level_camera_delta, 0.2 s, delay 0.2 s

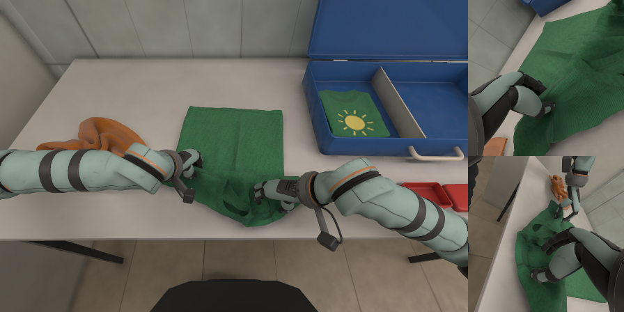R 84 454 166, -3 100 2, -88 -4 46, 40, tips 12 13 105, 18 65 106, 3 66 105. L -104 475 257, 0 100 0, -37 0 -93, 1, tips 14 -36 103, 19 -49 105, 4 -49 105. Base. Head 0 44. Camera 496, 0 83 55, 100 0 0

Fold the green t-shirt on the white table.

R501523495500500500499t500500500i501500500m500500500 L500500500500500500499t501486494i499512495m500506497 B500500500
